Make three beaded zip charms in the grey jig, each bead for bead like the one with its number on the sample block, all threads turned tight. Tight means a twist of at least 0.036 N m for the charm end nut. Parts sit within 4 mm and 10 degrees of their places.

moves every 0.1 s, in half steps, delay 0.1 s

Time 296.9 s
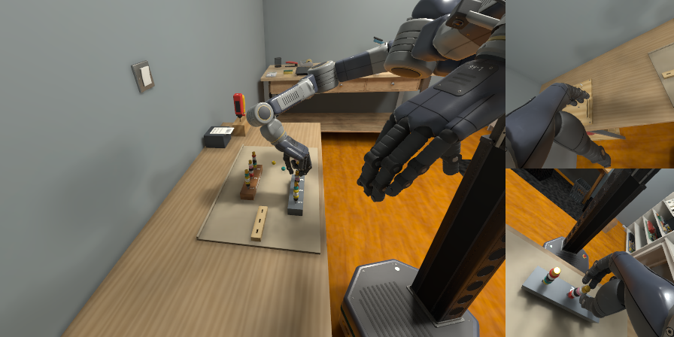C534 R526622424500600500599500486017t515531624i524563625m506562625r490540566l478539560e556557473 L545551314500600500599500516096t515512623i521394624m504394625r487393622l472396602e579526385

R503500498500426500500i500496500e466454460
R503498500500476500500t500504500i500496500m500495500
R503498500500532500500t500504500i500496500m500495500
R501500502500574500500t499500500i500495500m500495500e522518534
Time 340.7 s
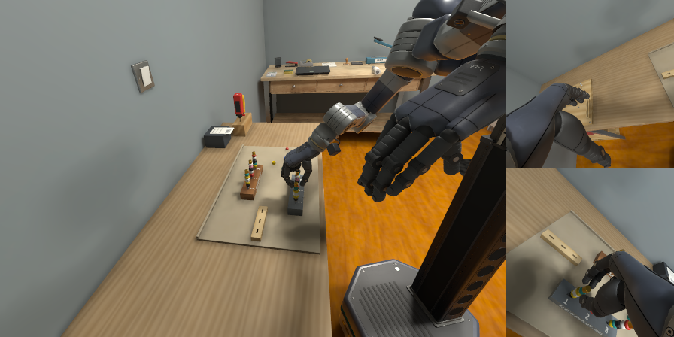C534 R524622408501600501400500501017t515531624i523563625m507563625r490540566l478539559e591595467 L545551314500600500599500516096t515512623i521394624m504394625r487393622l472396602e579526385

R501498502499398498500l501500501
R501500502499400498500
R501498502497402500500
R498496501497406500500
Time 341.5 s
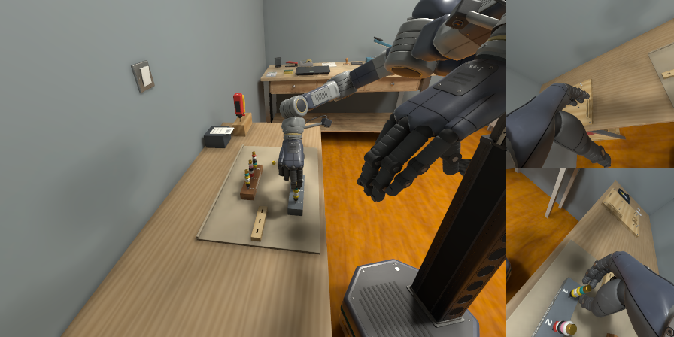C534 R523622409500600502492502400017t515531624i523563625m507563625r490540566l479539560e579571489 L545551315500600500599500516096t515512623i521394624m504394625r487393622l472396602e579526385

R500498497500398500500e419468443
R500498497500398500500
R499498496500398500500e424462422
R501498494500396500500
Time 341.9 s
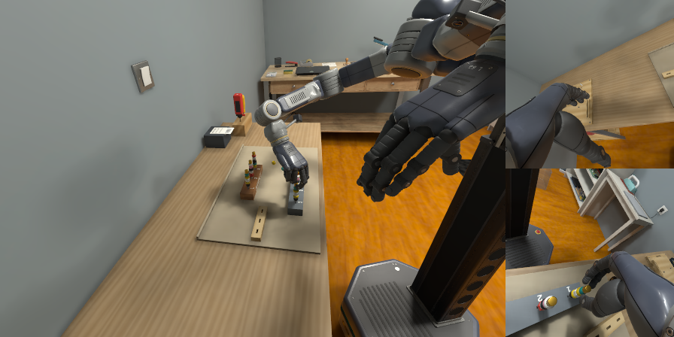C534 R523622408500600501565501424017t515531624i523563625m507563625r490540566l479539560e562565477 L545551315500600500599500516096t515512623i521394624m504394625r487393622l472396602e579526385

R502498496500396500500
R503498498500398500500e453466415
R503498498500402500500t500505500i500496500m500496500
R503498498500412500500
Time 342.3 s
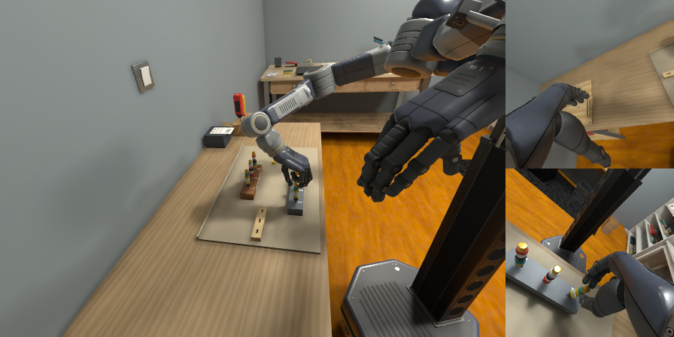C534 R523622408500600501598500483017t515531624i523563625m507563625r490540566l479539560e550557459 L545551314500600500599500516096t515512623i521394624m504394625r487393622l472396602e579526385

R503500498500438500500t500505500i500496500m500495500e485482459
R503500500500494500500t500505500i500496500m500495500
R501498502500546500500t500503500i500496500m500495500
R502500503500582500500t500502499i500500499m499500500
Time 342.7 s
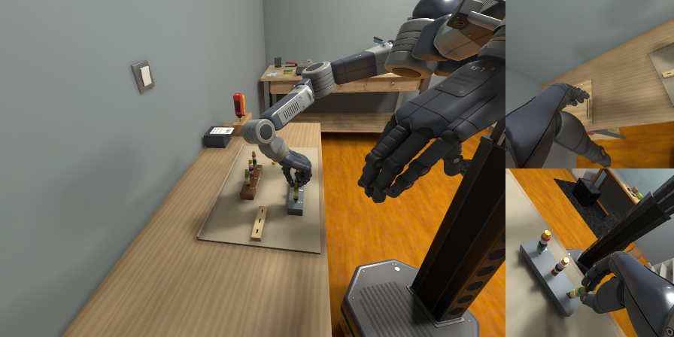C534 R523622407500600501598500517007t515536625i524558625m507557625r490540566l479539560e547554451 L545551314500600500599500516096t515512623i521394624m504394625r487393622l472396602e579526385

R502500503501602502500t501506498i500499499m499499499l500500499e532528571
R502500503501608502500t502511496i499497499m499497498r500500497l500500497
R504498502498608501500t502512496i499495498m500495497e552532586
R504498499498610501500t502510497i499494498r500500497l501500497
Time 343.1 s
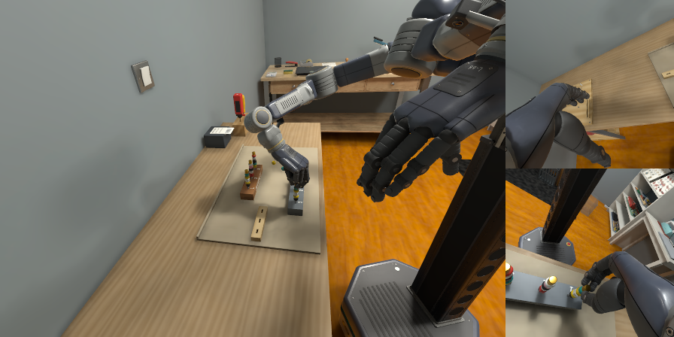C534 R523622408500600501583501444004t515538624i524559625m506556625r490540564l479539558e554560465 L545551314500600500599500516096t515512623i521394624m504394625r487393622l472396602e579526385

R504498499500610500500i499493498r500500497l501501498e576536578
R504496499500608500500l501501498
R504498499500606500500t501509497m500496499r500500497l500500498e580528558
R506500498500604500500e576530544
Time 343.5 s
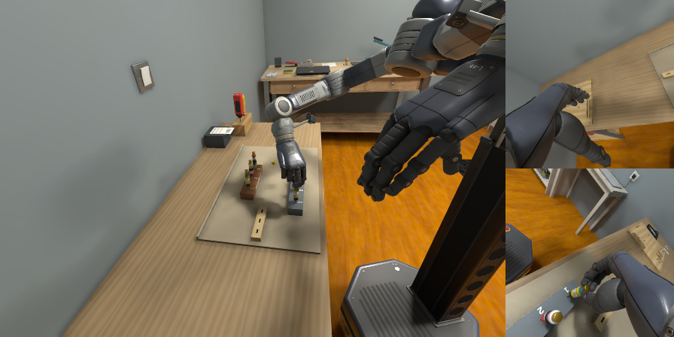C534 R523622408500600501515501401004t515538624i524558625m506556624r491540561l479540555e570568483 L545551315500600500599500516096t515512623i521394624m504394625r487393622l472396602e579526385

R506498498501600502500r499500497l500500498e576548519
R505498496501598502500
R502498496500596500500
R503498498500596500500r500501498l500501498e542562462
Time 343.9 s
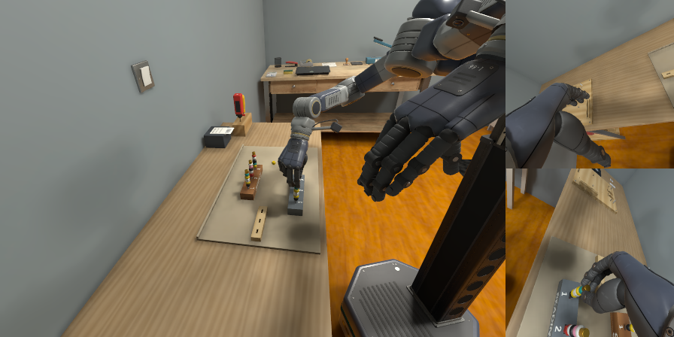C534 R524622408500600501442501418004t515538624i524558625m506556625r490540558l479540553e586577489 L545551315500600500599500516096t515512623i521394624m504394625r487393622l472396602e579526385

R502498499501602502500
R500500497501606502500
R502500496503608500500r500502499l500501499e491558410
R503500498502610499500
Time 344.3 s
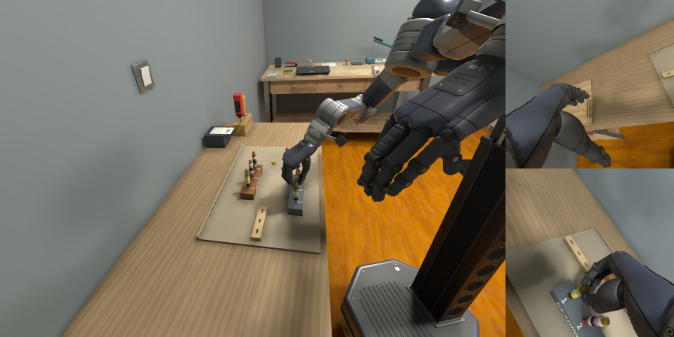C534 R523622408500600500404500472004t515538624i524558625m506556625r490541556l478541551e594592476 L545551315500600500599500516096t515512623i521394624m504394625r487393622l472396602e579526385

R502502499502610499500e447518410
R504504499503604498500
R504502499504594499500t502509497
R503500498504570499500t501504499i499497499m500498499
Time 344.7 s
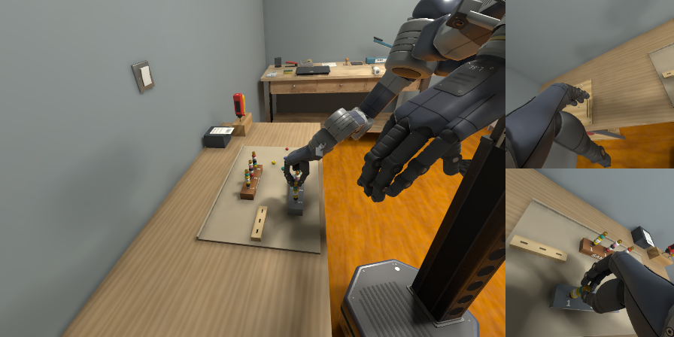C534 R523622407500600499419500558003t515538624i524558625m506556625r490543556l478542551e585597457 L545551314500600500599500516096t515512623i521394624m504394625r487393622l472396602e579526385

R503498498502538499500t500499500i500501500m500501500
R504500499500516500500t500499500i500502500m500502500
R503500500t500498500i500503500m500503500
Rt500497500i500504500m500504500
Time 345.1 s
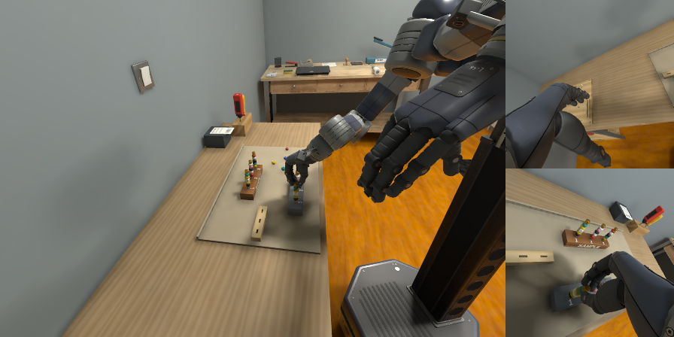C534 R524622407500600500437500578007t515536624i524560625m506557625r490543556l478542551e580596449 L545551314500600500599500516096t515512623i521394624m504394625r487393622l472396602e579526385

Rt500497500
Rt500497500m500503500r500499502l500499501
Rm500502500r500499504l500498504
R502498499500496500500t501498500r500498507l501497504e495496506
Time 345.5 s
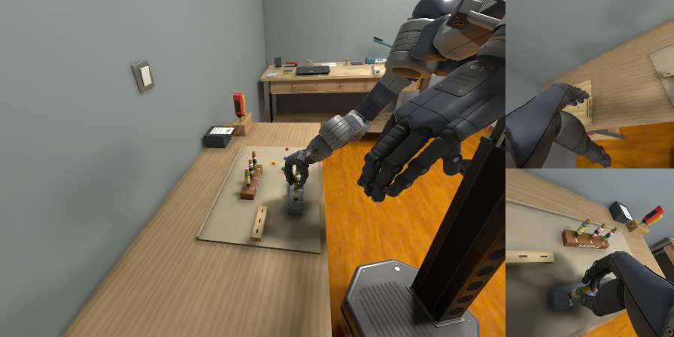C534 R524622407500600500437500578014t514533624i524563625m506561625r490542556l478542551e580596449 L545551314500600500599500516096t515512623i521394624m504394625r487393622l472396602e579526385

R502498499500484500500m500501500r500499506l501499505e502498516
R501498502499464498500
R502500503499434498500r500500502l500500502
R504500502499408498500i499500500r500500502l500500502e557508568
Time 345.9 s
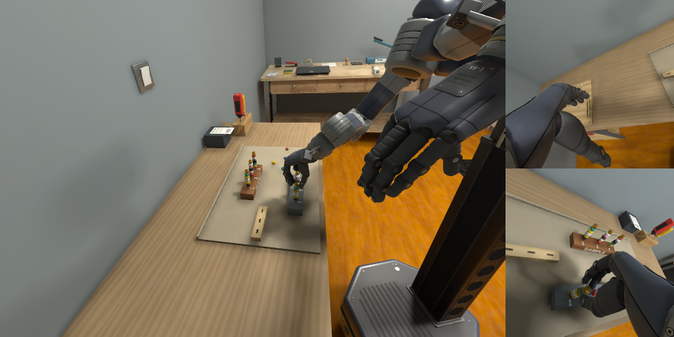C534 R523622407501600500422500563016t515531624i524563625m506562625r490541563l479539557e581596452 L545551314500600500599500516096t515512623i521394624m504394625r487393622l472396602e579526385

R503498500500398500500r500500502e556498578
R503498500498398501500r500500502l500500502
R503498500498398501500e530470582
R501498502498396501500
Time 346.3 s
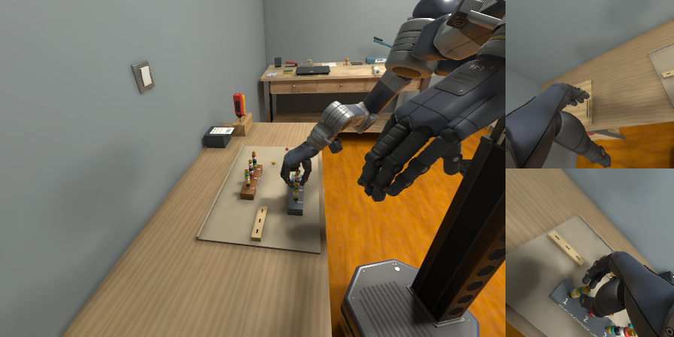C534 R524622407501600500400501491016t515531624i523563625m506562625r490540566l478539559e593596468 L545551314500600500599500516096t515512623i521394624m504394625r487393622l472396602e579526385

R501500502499396498500
R501500502499398498500
R500498503497402500500
R498496501497406500500
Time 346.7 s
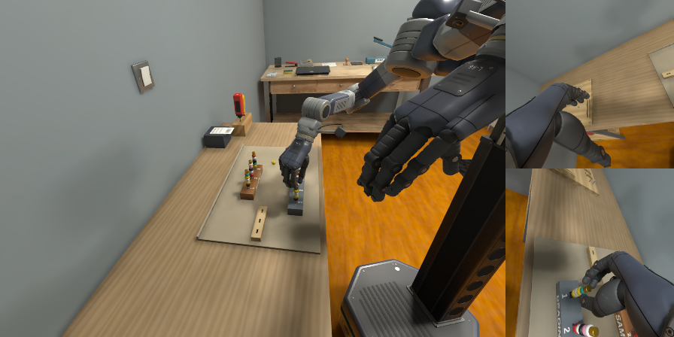C534 R524623408501600501436502423016t515531624i523563625m506562625r490540566l478539559e590583485 L545551315500600500599500516096t515512623i521394624m504394625r487393622l472396602e579526385

R497496500497404500500
R498496497498398501500
R499496496498396501500
R499496496497396500500
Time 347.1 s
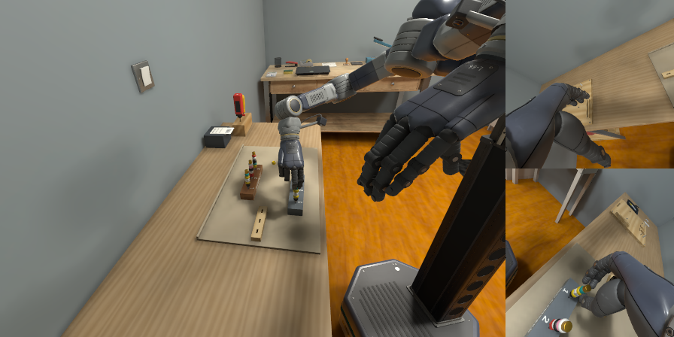C534 R523622409501600501505501400016t515531624i523563625m506562625r490540566l478539559e577573486 L545551315500600500599500516096t515512623i521394624m504394625r487393622l472396602e579526385

R499498496497396500500e414460436
R499498496498396501500
R500498497500398503500
R502498496500398500500e439462413
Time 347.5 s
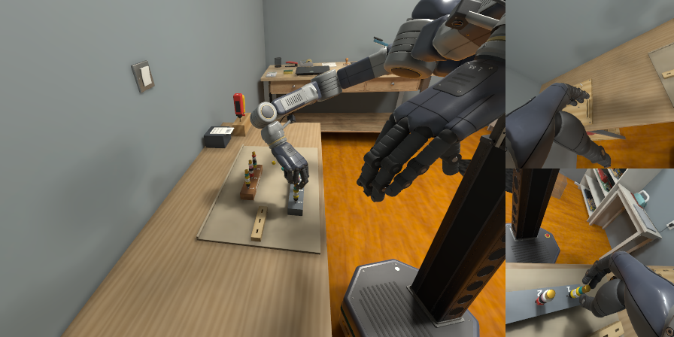C534 R522622408501600500575499434016t515531624i523563625m506562625r490540566l478539559e560565473 L545551314500600500599500516096t515512623i521394624m504394625r487393622l472396602e579526385

R503498498500398500500
R502498496500398500500t500503500i500497500m500497500e461464419
R503500498500408500500t500504500i500495500m500496500
R503498498500426500500t500504500i500495500m500496500
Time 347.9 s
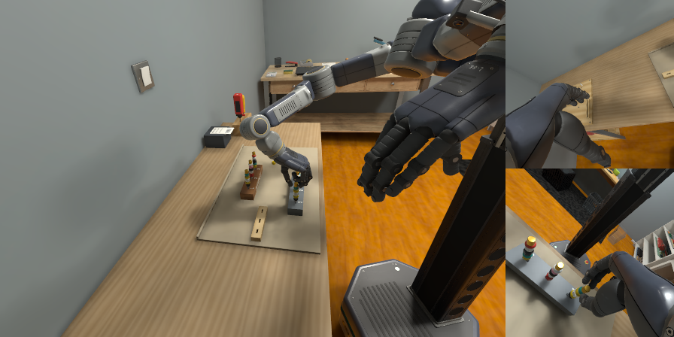C534 R522622407501600500600499505014t515533624i523562625m506561625r490540566l478539559e549557455 L545551314500600500599500516096t515512623i521394624m504394625r487393622l472396602e579526385

R503498500500476500500t500504500i500495500m500495500
R503500500501532502500t500504500i500495500m500495500e505506514
R502500503501574502500t500499500i500498500m500495500
R501500502500598500500t500504499i500498499m500499499e527524564
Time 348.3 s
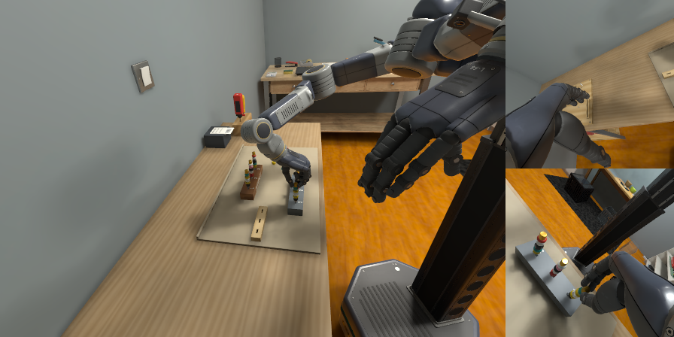C534 R522622407501600501599499515007t515535625i524557626m506557626r490540566l478539559e547556452 L545551314500600500599500516096t515512623i521394624m504394625r487393622l472396602e579526385

R502500503500606500500t501509497i499497498m500498498r500500498l501500498
R504500502500608500500t502514496i499496498m499498498r500500497
R503498500501610502500t502512496i499495498m499496498l501501497e567538585
R503498500501610502500i499494498m499495497r500500497
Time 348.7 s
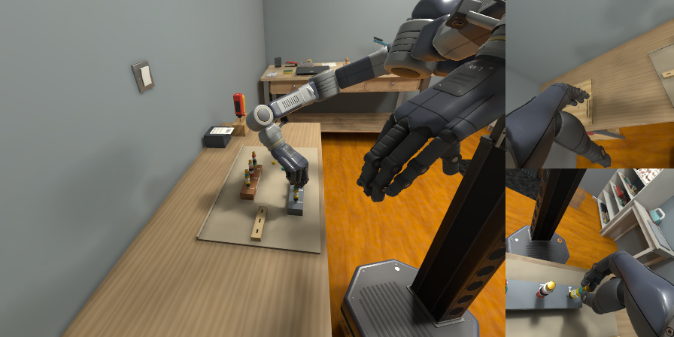C534 R522622408501600501574500433005t515537624i524557625m506557625r490540564l479539557e556563468 L545551314500600500599500516096t515512623i521394624m504394625r487393622l472396602e579526385

R506498501500608500500r500500497l501500498e582538572
R504498499500608500500i498493498m500495498l500500498
R504498499500604500500r500500497l500500498e576528546
R505498496500598500500
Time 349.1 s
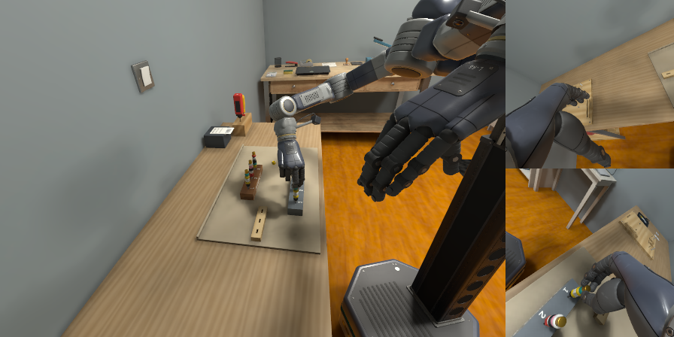C534 R523622409501600501511501401004t515538624i524557625m506556624r490540561l479540555e574571484 L545551315500600500599500516096t515512623i521394624m504394625r487393622l472396602e579526385

R505498496500594500500r500500497l500501498
R505498496500592500500
R505500496500592500500
R502498496503596500500r499501498l500501498
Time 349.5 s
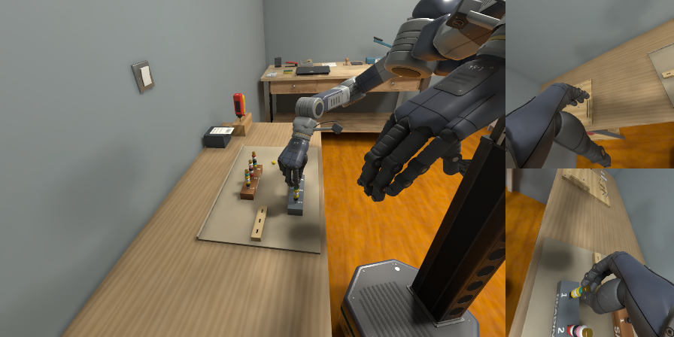C534 R524622408501600500435501424004t515538624i524557626m506556625r491540558l479541553e587577489 L545551315500600500599500516096t515512623i521394624m504394625r487393622l472396602e579526385

R500498497503602500500
R500498497503608500500
R502500499503610500500r500502499
R502502499503610500500e461532405
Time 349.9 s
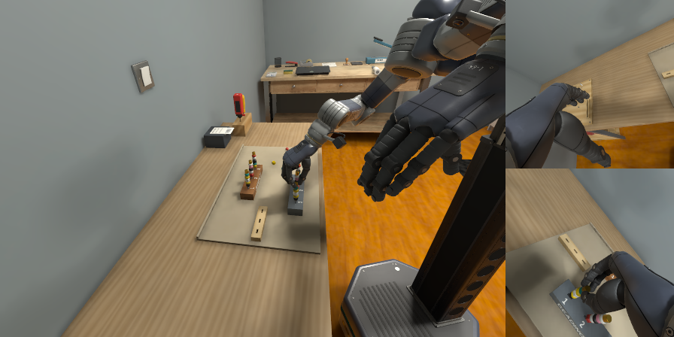C534 R523622407501600499400501492004t515538624i524557626m506556625r490541556l478542551e592592475 L545551314500600500599500516096t515512623i521394624m504394625r487393622l472396602e579526385

R503504500503608498500
R503502500503600498500e438498419
R503500498503584498500t501507498i499495498m500497499
R503500498503554500500t500502500i500499500m500499500
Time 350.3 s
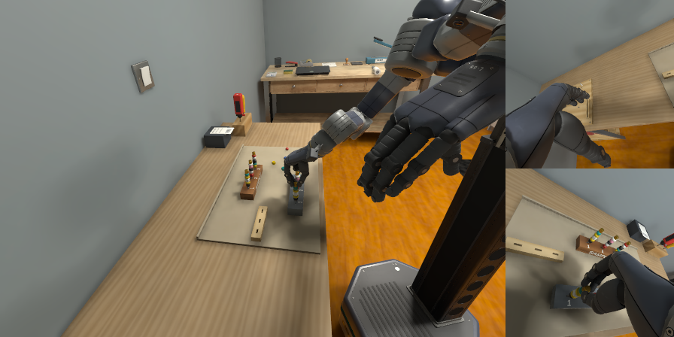C534 R523622407501600499423501564004t515537624i524557626m506556625r490543556l478542551e583596456 L545551314500600500599500516096t515512623i521394624m504394625r487393622l472396602e579526385

R503500498503526500500t500499500i500501500m500501500
Rt500498500i500503500m500502500
Rt500497500i500504500m500504500
R503498500500500500500t500497500i500504500m500504500
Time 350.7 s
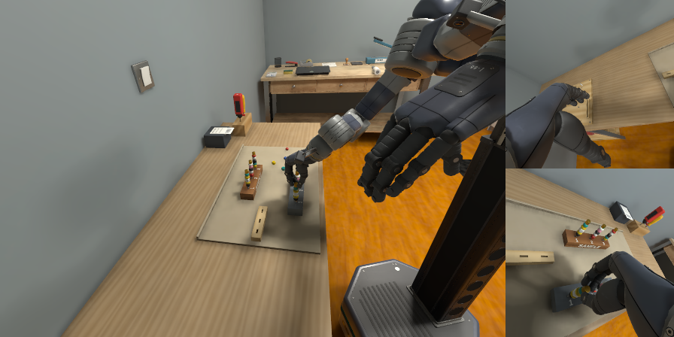C534 R523622407500600500437500577008t514535624i524559626m506558625r490543556l478542551e578595450 L545551314500600500599500516096t515512623i521394624m504394625r487393622l472396602e579526385

Ri500504500r500499501l500500501
Rt501498500i500502500m500502500r500498504l500499504
R503500500500492500500t501498500m500502500r500499504l500499503
R504502502500478500500r500499507l501498505
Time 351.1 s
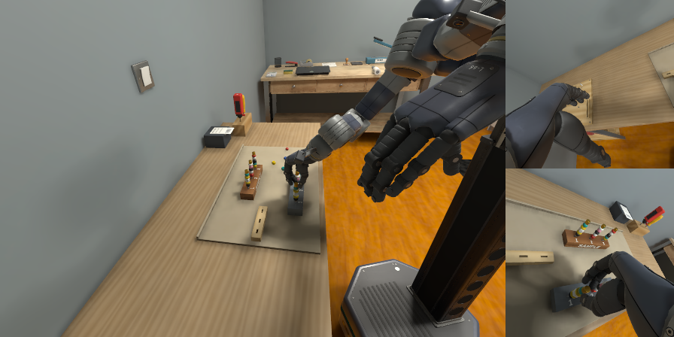C534 R523622407500600500437500577015t514533624i524563626m506561625r490542557l478541552e578595450 L545551314500600500599500516096t515512623i521394624m504394625r487393622l472396602e579526385

R505502504498452501500t500498500l500499503e529506540
R502500503497422500500m501501500r500499505l500500503
R502498503498404501500r500500502l500500502e558504574
R501498502498398501500r500500502
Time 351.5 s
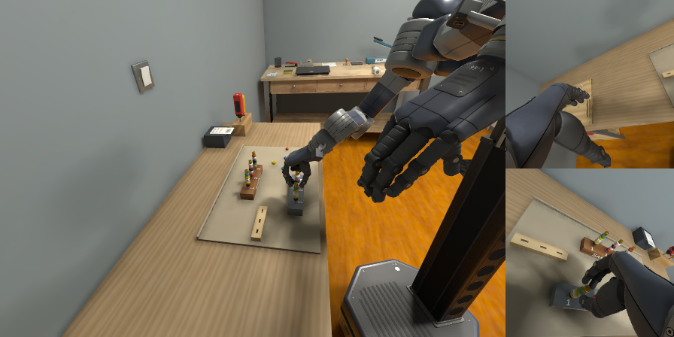C534 R523622408501600500409501541018t515530624i524563626m506563625r490540565l478540557e585597458 L545551314500600500599500516096t515512623i521394624m504394625r487393622l472396602e579526385

R501498502500398500500e538474583
R500498500500398500500l501500501
R500498500498398501500e496438587
R501500502498400501500
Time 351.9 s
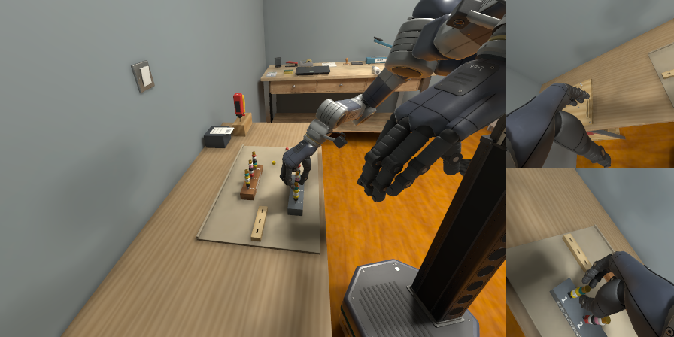C534 R524622408501600500403501474018t515530624i524563626m507563625r490540566l478540558e593592476 L545551314500600500599500516096t515512623i521394624m504394625r487393622l472396602e579526385

R501500502498404501500l500499501
R500498500499406498500
R497496500499406498500
R495494496497406500500
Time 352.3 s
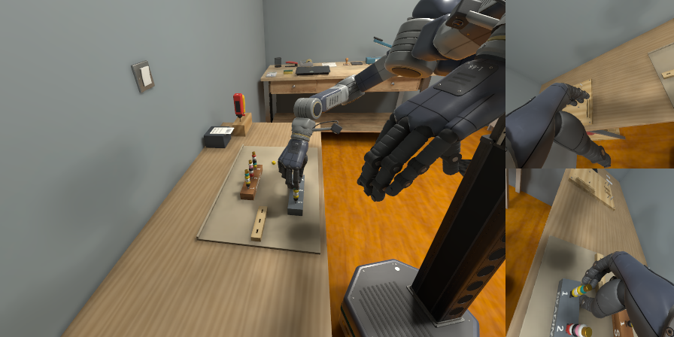C534 R523623409501600501454501411018t515530624i524563626m507563625r490540566l479539560e586576490 L545551315500600500599500516096t515512623i521394624m504394625r487393622l472396602e579526385

R496494495498404501500
R499496496498400501500
R501498494498396501500
R501498494498396501500e420466434
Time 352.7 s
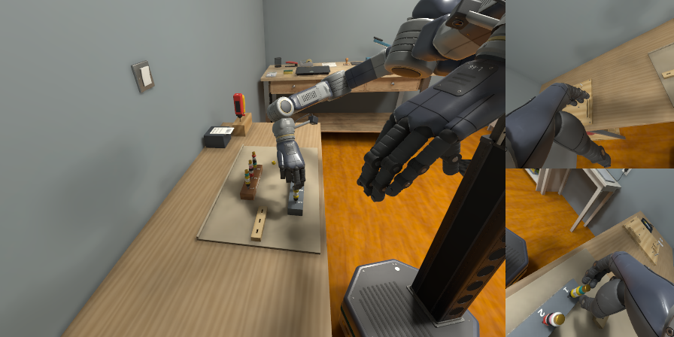C534 R523623408501600500527500404018t515530624i524563626m507563625r490540566l479539560e572569484 L545551315500600500599500516096t515512623i521394624m504394625r487393622l472396602e579526385

R502498496498398501500
R502498496500398500500
R502498496500398500500e439462413
R502498496500398503500
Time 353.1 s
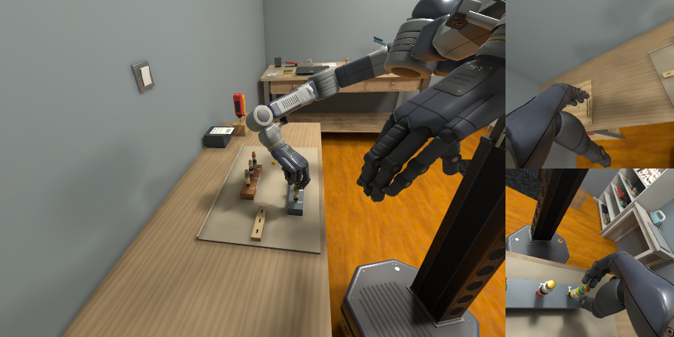C534 R522623408501600500582499443018t515530624i524563626m507563625r490540566l479539560e556562468 L545551314500600500599500516096t515512623i521394624m504394625r487393622l472396602e579526385

R503498498500402503500t500505500i500493499m500495500e462468424
R505500496500412500500
R503500498500434500500i500494500m500495500
R503500500500486500500t500504500i500495500m500495500
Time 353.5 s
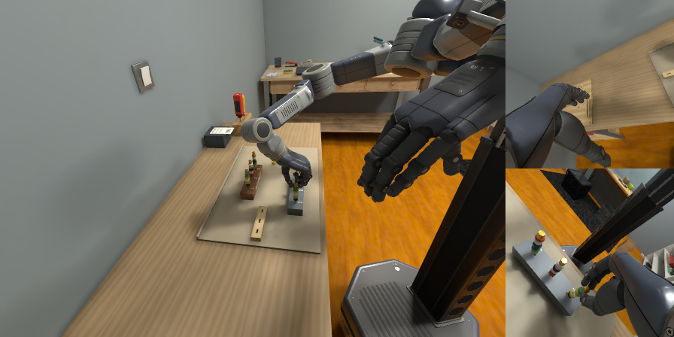C534 R523622407501600499598499519010t515534624i524558625m507559625r490540566l479539560e547555452 L545551314500600500599500516096t515512623i521394624m504394625r487393622l472396602e579526385

R501498502501540502500t500499500i500501500m500495500e504504519
R502500503501580502500m500495500
R502500503500600500500t501504499i499497499m499499499
R502498503499608498500t501509498i499494499m499498498r500500498l500501499e543532580
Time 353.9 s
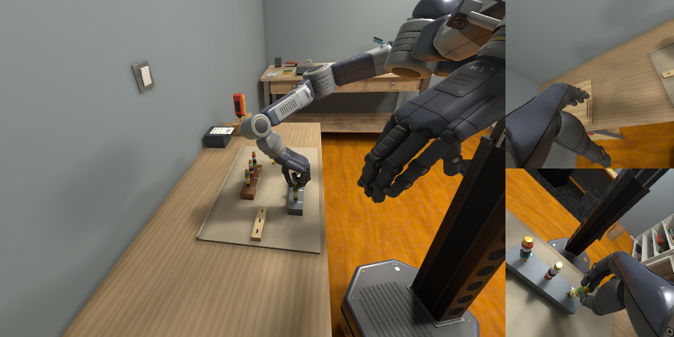C534 R522623407500600500598500483008t515533624i524558625m507554626r490540566l479539560e549556456 L545551314500600500599500516096t515512623i521394624m504394625r487393622l472396602e579526385

R501498502500608500500t501512497i499492498m499497498r500500497l501500497
R503498500500608500500t502512496i498492497l501501497e566536583
R504498502500608500500r500500497
R504498502500608500500t504510497i498491497r500500497l501500497e582536569
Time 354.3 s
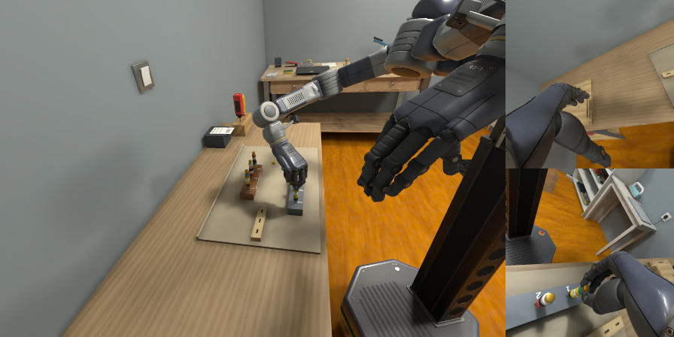C534 R522623408500600500562500422003t513537624i525556626m506553624r490540564l479539557e561564475 L545551315500600500599500516096t515512623i521394624m504394625r487393622l472396602e579526385

R503498500500608500500l500500498
R504498499500604500500i498490497r500500497l500500498
R506498498500600500500r500500497l500500498e574544520
R506498498500596500500
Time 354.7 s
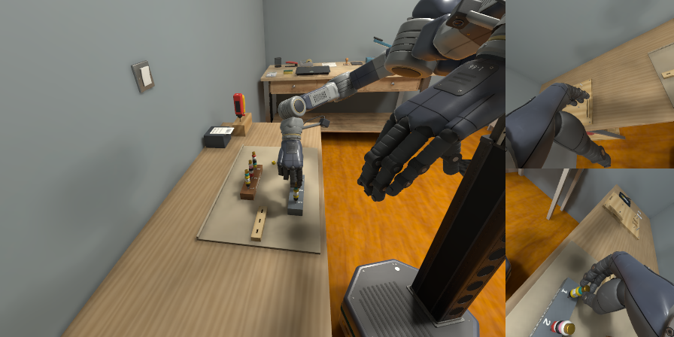C534 R523623409500600501476500403002t513537624i525556626m506553624r490540560l479540554e579572488 L545551315500600500599500516096t515512623i521394624m504394625r487393622l472396602e579526385

R503498498500596500500t505510497r500501498l500501498e551552485
R503498498502598499500
R503498498502600499500
R502498499502604499500r499501499l500501499
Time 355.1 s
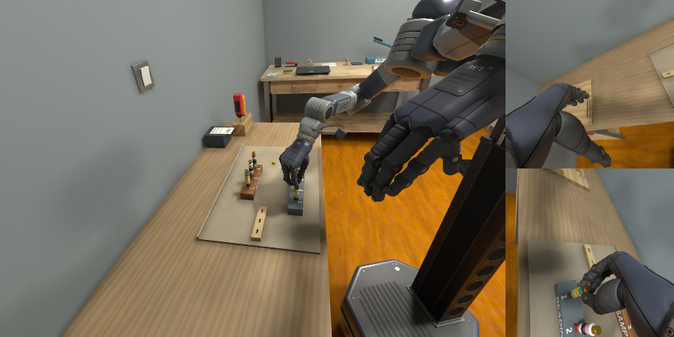C534 R524622408501600500417500444002t513537624i525556626m506553624r491541558l479541552e591584485 L545551315500600500599500516096t515512623i521394624m504394625r487393622l472396602e579526385

R502500499502608499500
R503502498503610500500
R504502499504610499500t506510497i497490496r500501499e450520410
R506502498503604498500
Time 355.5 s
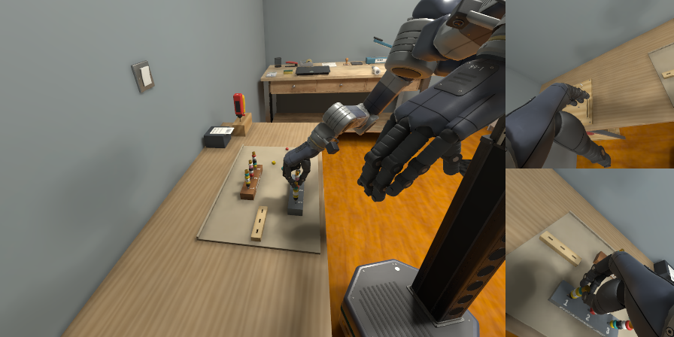C534 R523622408500600498403500522001t513537624i525555626m506553624r490542557l478541551e593597466 L545551314500600500599500516096t515512623i521394624m504394625r487393622l472396602e579526385

R503502498503596498500
R503500498503572498500t503505499i498496499m500499500e448486446
R505500496502540499500t499500500i500501500m500499500
R504500499502516499500t500499500i500502500m500501500
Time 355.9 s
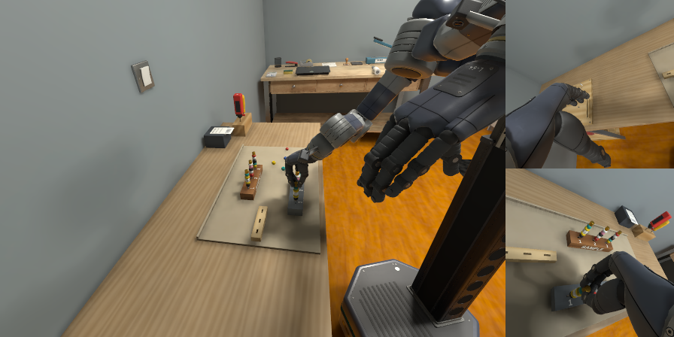C534 R523622407500600500434500575002t514537624i525555626m506553625r490542556l478541551e581596451 L545551314500600500599500516096t515512623i521394624m504394625r487393622l472396602e579526385

Rt500498500i500503500m500503500
R503498500500502500500t500497500i500504500m500504500
Rt501494500i500508500m500508500r500499502l500499501
Ri499506499m500507500r500497503l501497503
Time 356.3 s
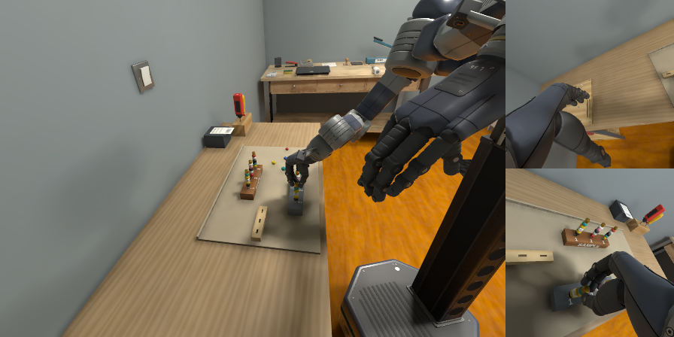C534 R524622407500600500437500578009t513534624i525559626m506557625r490542556l478541551e580596450 L545551314500600500599500516096t515512623i521394624m504394625r487393622l472396602e579526385

Rt502498500r500498506l501498505
R502500499500496500500t501500500m501503501
R503500500500486500500t501500500r500500503
R503500500501470502500r500500502l500500502
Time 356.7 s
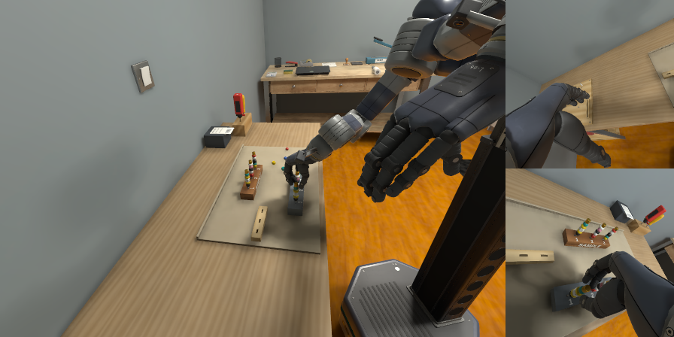C534 R524622407500600500435500576018t515530624i524564625m506563625r490540562l479539556e580596450 L545551314500600500599500516096t515512623i521394624m504394625r487393622l472396602e579526385

R501500502501444502500i500499500r500500502e531506542
R501498502500422500500r500500502l500500502
R502498503500414500500r500500502e553504563
R503498500500412500500r500500502l500500502
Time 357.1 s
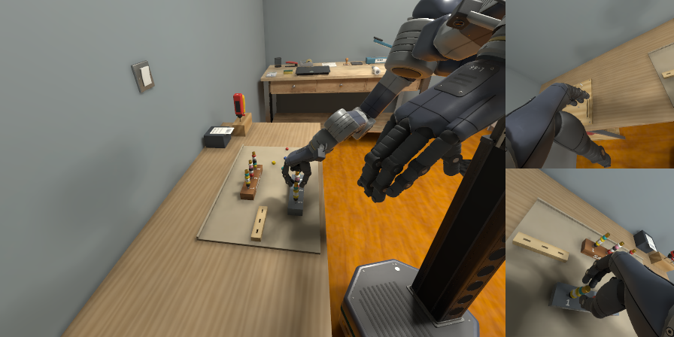C534 R524623408500600500408500539018t515530624i524563625m506564626r490540564l478539558e587597458 L545551314500600500599500516096t515512623i521394624m504394625r487393622l472396602e579526385

R501498502500410500500e536482570
R500498503498412501500
R500498503498420501500
R500498500500434500500e490458557
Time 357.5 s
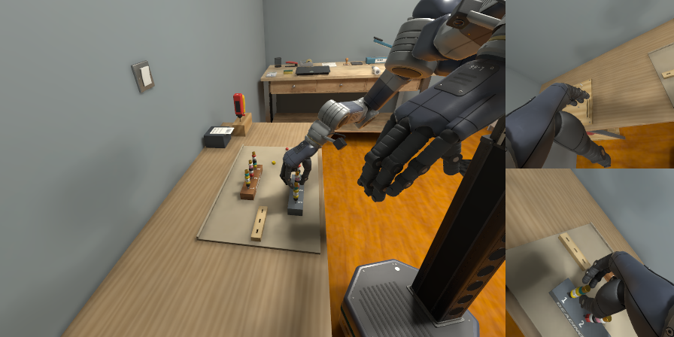C534 R524623408500600500404500473018t515530624i524563625m506564626r490540566l478539560e595594473 L545551314500600500599500516096t515512623i521394624m504394625r487393622l472396602e579526385

R500498500500462500500
hold
hold
Rt500503501i500497501m500495500
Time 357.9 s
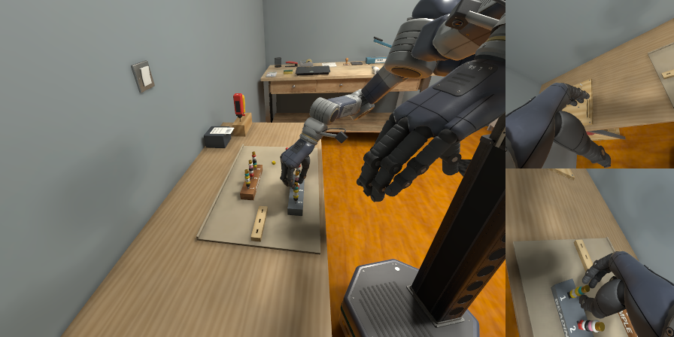C534 R523622408500600500413500451018t515530624i524563625m506564626r490540566l478539560e594588481 L545551315500600500599500516096t515512623i521394624m504394625r487393622l472396602e579526385

Rt500504501
Rt500505500i500495500m500494500
Rt500507500i500493500m500494500
Rt500506500i500494500m500494500
